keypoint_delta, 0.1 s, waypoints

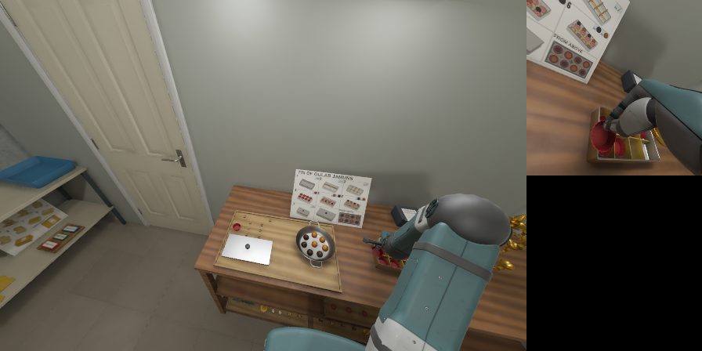R 540 773 434, 7 99 9, 64 -11 76, 0, tips 15 40 125, 17 52 126, 6 44 67. Base. Camera 890, 0 63 78, 100 0 0

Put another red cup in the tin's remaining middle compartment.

R596503470508500505512499501t501507498i501494498m500500500 B500500500
